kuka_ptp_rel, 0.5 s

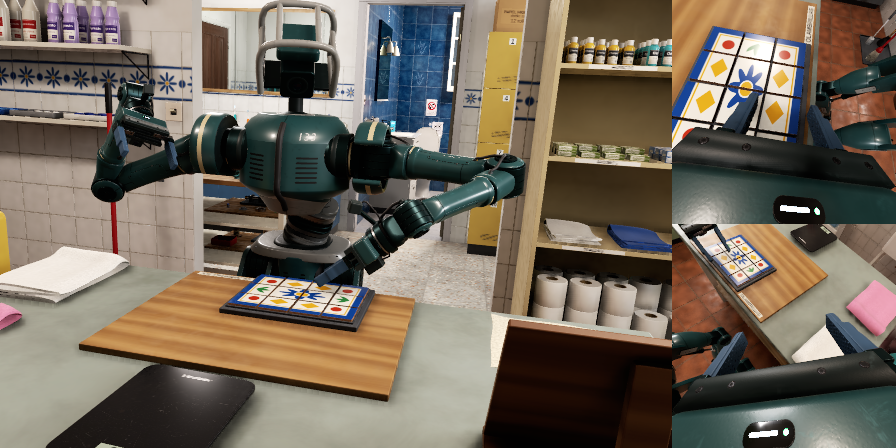R joints 10 64 44 144 -71 92 -11, 302 -255 251, 57 54 -62, 80 -52 29, 110. L joints 87 77 -101 116 -49 48 -75, 389 190 53, 6 -78 -63, -100 0 -9, 69. Torso joints 341. Base. Camera 1425 441 413, -95 -22 -23, -23 97 5

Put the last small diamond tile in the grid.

R: PTP_REL {A1 0.00, A2 0.03, A3 -0.07, A4 -0.03, A5 -0.04, A6 -0.05, A7 -0.02}
L: PTP_REL {A1 5.94, A2 3.19, A3 7.18, A4 -6.06, A5 6.64, A6 15.41, A7 2.23}
L: GRIP(110.0)
